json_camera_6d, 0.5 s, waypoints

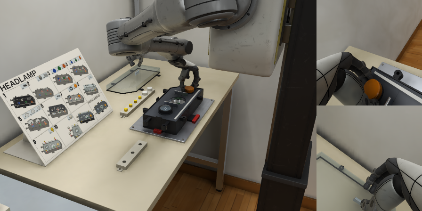R -114 -213 1700, 1 88 47, -91 -19 38, 21, tips 16 32 134, 25 70 135, 7 70 135, -10 43 72. L 132 -77 1457, 0 89 46, -78 29 -55, 40, tips 14 -22 134, 26 -79 135, 7 -78 135, -12 -47 60. Base. Camera 694, -1 -88 -47
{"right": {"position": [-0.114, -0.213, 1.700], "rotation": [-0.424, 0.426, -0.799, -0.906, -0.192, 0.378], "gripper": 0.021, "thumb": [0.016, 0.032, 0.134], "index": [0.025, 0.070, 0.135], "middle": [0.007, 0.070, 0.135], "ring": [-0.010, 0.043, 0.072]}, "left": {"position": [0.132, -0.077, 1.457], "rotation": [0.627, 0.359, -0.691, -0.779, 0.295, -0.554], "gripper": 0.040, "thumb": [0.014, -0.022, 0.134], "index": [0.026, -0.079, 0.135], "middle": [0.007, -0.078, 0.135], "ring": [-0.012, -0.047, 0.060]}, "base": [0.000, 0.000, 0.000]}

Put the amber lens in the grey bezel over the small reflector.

{"right": {"position": [-0.114, -0.175, 1.720], "rotation": [-0.425, 0.427, -0.798, -0.905, -0.192, 0.379], "gripper": 0.014, "thumb": [0.017, 0.036, 0.134], "index": [0.025, 0.066, 0.135], "middle": [0.007, 0.066, 0.135], "ring": [-0.011, 0.044, 0.071]}, "left": {"position": [0.132, -0.079, 1.456], "rotation": [0.625, 0.361, -0.693, -0.781, 0.295, -0.551], "gripper": 0.047, "thumb": [0.013, -0.018, 0.134], "index": [0.026, -0.083, 0.135], "middle": [0.007, -0.083, 0.135], "ring": [-0.012, -0.047, 0.060]}, "base": [0.000, 0.000, 0.000]}
